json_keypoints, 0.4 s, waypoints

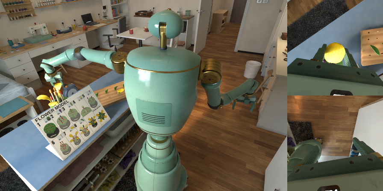R 350 -558 43, 0 -1 -100, 0 -100 1, 110. L 107 829 214, 23 13 -96, 48 -88 -1, 55. Base. Camera -783 -187 876, 78 27 -57, 29 -95 -5
{"right": {"points": [349.4, -556.8, 162.7, 349.9, -493.1, 42.0, 349.3, -623.1, 43.4]}, "left": {"points": [79.7, 812.9, 329.8, 125.0, 796.1, 213.8, 89.1, 861.6, 214.4]}, "base": [0.0, 0.0, 0.000]}

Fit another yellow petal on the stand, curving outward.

{"right": {"points": [349.5, -556.8, 162.7, 350.0, -493.1, 42.0, 349.4, -623.1, 43.4]}, "left": {"points": [78.6, 812.0, 326.1, 120.6, 799.6, 209.8, 89.1, 856.1, 210.4]}}
